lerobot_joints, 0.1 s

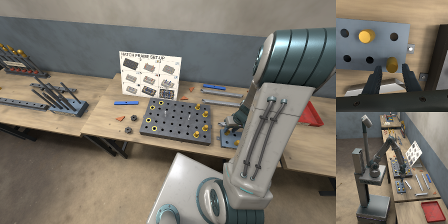R joints -26 29 -29 132 32 27 -56, 428 2 70, -1 0 -100, -44 90 1, 37. Torso joints 545. Base. Head 26 56. Camera -12 181 725, 50 25 -83, 44 -90 0
{"j1.pos": -25.8, "j2.pos": 28.7, "j3.pos": -29.3, "j4.pos": 131.7, "j5.pos": 32.0, "j6.pos": 26.7, "j7.pos": -55.6, "grip.pos": 33, "t1.pos": 545.1, "forward.pos": 0.0, "left.pos": 0.0, "turn_left.pos": 0.0, "pan.pos": 26.4, "tilt.pos": 55.9}

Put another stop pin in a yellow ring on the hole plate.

{"j1.pos": -22.8, "j2.pos": 31.5, "j3.pos": -26.0, "j4.pos": 131.9, "j5.pos": 35.3, "j6.pos": 23.5, "j7.pos": -59.0, "grip.pos": 33, "t1.pos": 545.2, "forward.pos": -0.1, "left.pos": 0.0, "turn_left.pos": 0.0, "pan.pos": 26.4, "tilt.pos": 55.9}
